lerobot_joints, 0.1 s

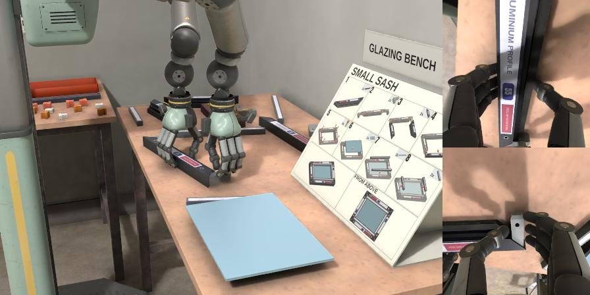R joints 88 51 -123 118 -61 -16 -136, 386 -274 40, -3 -3 -100, 33 -95 2, 25, tips 0 -21 144, 23 20 146, 0 22 147, -23 22 147. L joints 77 -13 -115 91 -68 -12 31, 316 -124 17, -2 0 -100, 96 29 -2, 49, tips 0 35 144, 23 -31 146, 0 -31 146, -23 -32 146. Torso joints 806. Base. Camera 28 -1433 548, 28 89 -35, 95 -30 -1
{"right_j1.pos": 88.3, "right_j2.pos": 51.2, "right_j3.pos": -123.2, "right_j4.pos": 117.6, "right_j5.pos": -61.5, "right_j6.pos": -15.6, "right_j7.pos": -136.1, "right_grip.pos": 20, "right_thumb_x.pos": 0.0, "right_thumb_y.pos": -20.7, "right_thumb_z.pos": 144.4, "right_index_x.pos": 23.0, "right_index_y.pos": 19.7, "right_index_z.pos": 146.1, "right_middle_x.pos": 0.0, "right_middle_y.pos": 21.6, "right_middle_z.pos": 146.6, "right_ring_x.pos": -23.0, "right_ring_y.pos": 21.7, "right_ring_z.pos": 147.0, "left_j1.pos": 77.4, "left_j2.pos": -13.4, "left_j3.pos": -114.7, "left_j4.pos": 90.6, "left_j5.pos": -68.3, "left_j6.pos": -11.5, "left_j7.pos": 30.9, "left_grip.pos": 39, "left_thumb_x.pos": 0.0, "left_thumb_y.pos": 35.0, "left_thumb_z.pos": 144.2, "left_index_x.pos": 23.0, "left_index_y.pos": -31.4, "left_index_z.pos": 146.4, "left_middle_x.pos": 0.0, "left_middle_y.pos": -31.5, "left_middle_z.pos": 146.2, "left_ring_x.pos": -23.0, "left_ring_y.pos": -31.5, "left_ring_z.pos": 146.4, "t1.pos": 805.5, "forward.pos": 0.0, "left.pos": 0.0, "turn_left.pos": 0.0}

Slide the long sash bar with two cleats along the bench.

{"right_j1.pos": 89.8, "right_j2.pos": 51.1, "right_j3.pos": -121.9, "right_j4.pos": 119.0, "right_j5.pos": -63.6, "right_j6.pos": -14.1, "right_j7.pos": -132.6, "right_grip.pos": 24, "right_thumb_x.pos": 0.0, "right_thumb_y.pos": -25.2, "right_thumb_z.pos": 144.9, "right_index_x.pos": 23.0, "right_index_y.pos": 23.3, "right_index_z.pos": 146.6, "right_middle_x.pos": 0.0, "right_middle_y.pos": 24.2, "right_middle_z.pos": 146.6, "right_ring_x.pos": -23.0, "right_ring_y.pos": 23.7, "right_ring_z.pos": 147.0, "left_j1.pos": 77.4, "left_j2.pos": -13.3, "left_j3.pos": -114.6, "left_j4.pos": 90.6, "left_j5.pos": -68.3, "left_j6.pos": -11.4, "left_j7.pos": 30.7, "left_grip.pos": 27, "left_thumb_x.pos": 0.0, "left_thumb_y.pos": 7.7, "left_thumb_z.pos": 135.7, "left_index_x.pos": 23.0, "left_index_y.pos": -17.3, "left_index_z.pos": 143.4, "left_middle_x.pos": 0.0, "left_middle_y.pos": -17.4, "left_middle_z.pos": 143.3, "left_ring_x.pos": -23.0, "left_ring_y.pos": -16.6, "left_ring_z.pos": 143.3, "t1.pos": 805.5, "forward.pos": -0.1, "left.pos": 0.0, "turn_left.pos": 0.0}
